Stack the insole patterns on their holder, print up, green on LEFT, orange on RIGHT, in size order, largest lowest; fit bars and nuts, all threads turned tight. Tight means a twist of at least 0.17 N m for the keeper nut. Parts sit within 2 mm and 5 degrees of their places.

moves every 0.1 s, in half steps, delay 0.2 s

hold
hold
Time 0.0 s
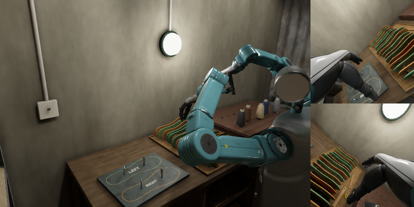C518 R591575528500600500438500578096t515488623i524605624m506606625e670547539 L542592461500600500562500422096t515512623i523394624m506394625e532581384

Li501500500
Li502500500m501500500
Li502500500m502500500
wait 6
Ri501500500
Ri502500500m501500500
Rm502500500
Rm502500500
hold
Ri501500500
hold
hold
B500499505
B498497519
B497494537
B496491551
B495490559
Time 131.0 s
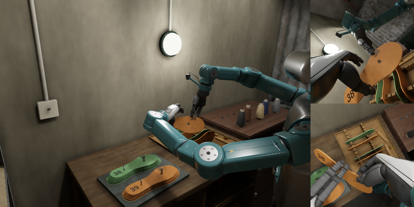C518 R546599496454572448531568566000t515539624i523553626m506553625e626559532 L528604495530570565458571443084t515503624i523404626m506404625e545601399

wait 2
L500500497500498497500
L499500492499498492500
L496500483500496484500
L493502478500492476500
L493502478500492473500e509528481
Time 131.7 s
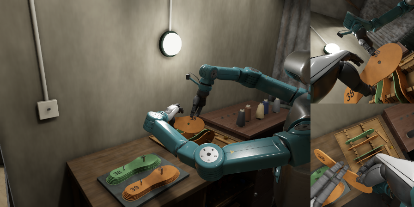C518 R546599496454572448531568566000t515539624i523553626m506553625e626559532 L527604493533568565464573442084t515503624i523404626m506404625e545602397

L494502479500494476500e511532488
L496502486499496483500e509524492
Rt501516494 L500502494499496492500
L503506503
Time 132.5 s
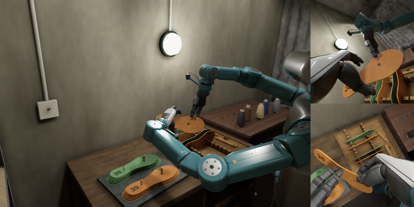C518 R546599496454572448531568566000t515539624i523553626m506553625e626559532 L527606490541562567481578440084t515503624i523404626m506404625e547609394

L500500500
hold
L501500501501500501500t500495500i500504500m500505500
L503500505502502507500
L506502511502502510500i500504500
L509504516501500511500t500496500i500501500
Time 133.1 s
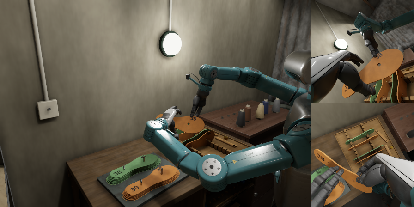C518 R546599496454572448531568566000t515539624i523553626m506553625e626559532 L527606490540562568480578440079t515500624i523406626m506407625e547609395

L511508515501500508500t500499500i500501500
L506508511
L503506505t500501500
hold
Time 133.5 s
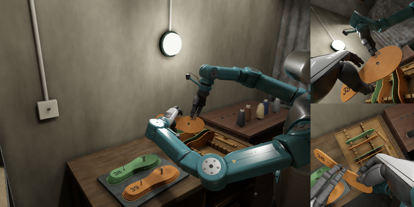C518 R546599496454572448531568566000t515539624i523553626m506553625e626559532 L529607493536564568474577441073t515497624i523408626m506409625e547609396

L500500500
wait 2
Lt500494500i501504500m500505500
hold
Lt500494500i500504500m500505500
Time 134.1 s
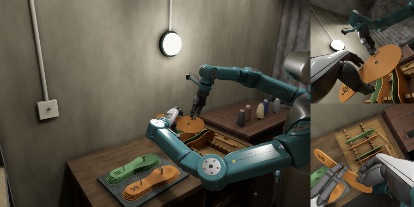C518 R546599496454572448531568566000t515539624i523553626m506553625e626559532 L529607494536564568474577441074t515497624i523408626m506409625e547609396

Lt500495500i500505500m500505500
Rt500516494 Lt500495500m500505500
Lt500501500i500499500m500505500
Lt500501500m500505500
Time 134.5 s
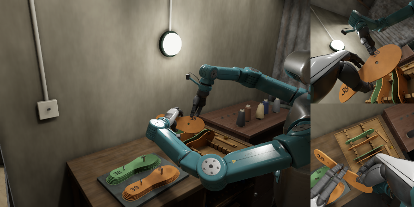C518 R546599496454572448531568566000t515539624i523553626m506553625e626559532 L529607494536564568474577441062t515491624i524413625m506416625e547609396

Lt500494500i500503500m500502500
Lt500486499i499507500m500503499
Lt501481499i499509500m500506499
hold
